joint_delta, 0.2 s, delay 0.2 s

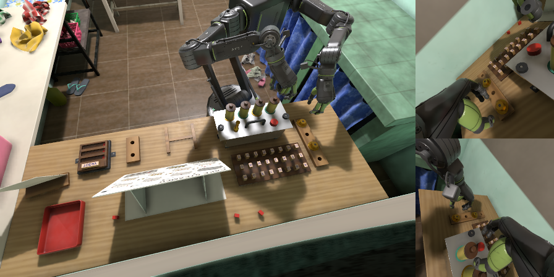R joints 106 70 -79 113 86 -80 30, 462 -288 1041, 1 -1 -100, 97 25 0, 54, tips 15 13 124, 24 82 125, 6 82 125, -10 40 66, -21 39 60. L joints 90 0 -83 69 -115 68 -139, 565 -130 929, -1 1 -100, -86 51 1, 37, tips 15 -21 124, 24 -72 125, 7 -73 125, -10 -40 66, -21 -39 60. Torso joints 330. Base. Camera 724 -847 1645, -38 28 -88, 59 81 1

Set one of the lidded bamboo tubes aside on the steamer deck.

R504498502497503495500501t500499500i500500500m500500500r500500500l500500500 L481475444428552398402499t500499500i500500500m500501500l500500500 T496
